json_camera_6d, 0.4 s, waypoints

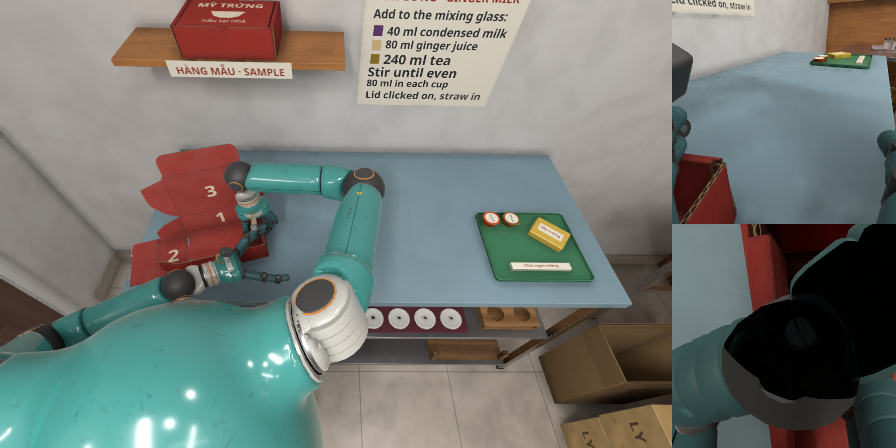R -218 21 984, 5 57 82, -96 25 -12, 4, tips 0 -10 143, 12 10 146, -12 11 145. L -165 74 872, 87 -30 39, 46 76 -46, 126, tips 0 80 142, 12 -79 144, -12 -82 142. Base. Camera 833, 2 -60 -80
{"right": {"position": [-0.218, 0.021, 0.984], "rotation": [0.272, 0.779, -0.564, -0.961, 0.251, -0.117], "gripper": 0.004, "thumb": [0.000, -0.010, 0.143], "index": [0.012, 0.010, 0.146], "middle": [-0.012, 0.011, 0.145]}, "left": {"position": [-0.165, 0.074, 0.872], "rotation": [0.159, -0.575, -0.803, 0.459, 0.763, -0.455], "gripper": 0.126, "thumb": [0.000, 0.080, 0.142], "index": [0.012, -0.079, 0.144], "middle": [-0.012, -0.082, 0.142]}, "base": [0.000, 0.000, 0.000]}

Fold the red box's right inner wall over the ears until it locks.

{"right": {"position": [-0.217, 0.021, 0.982], "rotation": [0.272, 0.781, -0.562, -0.959, 0.268, -0.091], "gripper": 0.000, "thumb": [0.000, 0.011, 0.132], "index": [0.012, -0.007, 0.138], "middle": [-0.012, -0.010, 0.135]}, "left": {"position": [-0.169, 0.090, 0.893], "rotation": [0.142, -0.654, -0.743, 0.472, 0.705, -0.530], "gripper": 0.126, "thumb": [0.000, 0.081, 0.143], "index": [0.012, -0.079, 0.144], "middle": [-0.012, -0.074, 0.146]}, "base": [0.000, 0.000, 0.000]}
